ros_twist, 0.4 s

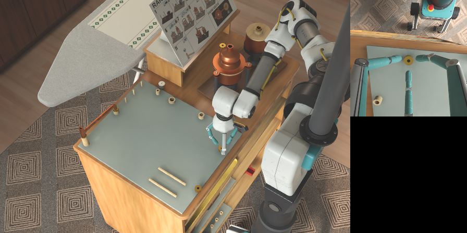R 324 -183 51, 0 -1 -100, 42 91 -1, 37, tips 0 -25 200, 21 13 200, -22 13 199. Base. Camera -146 678 1615, 37 -45 -81, -81 -58 -4

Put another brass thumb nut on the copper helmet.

twist: {linear: {x: 0.005, y: 0.000, z: -0.060}, angular: {x: 0.02, y: -0.01, z: 0.00}}
gripper: {position: 0.037}
thumb: {thumb_x: 0.000, thumb_y: 0.000, thumb_z: 0.000}
index: {index_x: 0.000, index_y: 0.000, index_z: 0.000}
middle: {middle_x: 0.000, middle_y: 0.000, middle_z: 0.000}
cmd_vel: {linear: {x: 0.000, y: 0.000}, angular: {z: 0.000}}
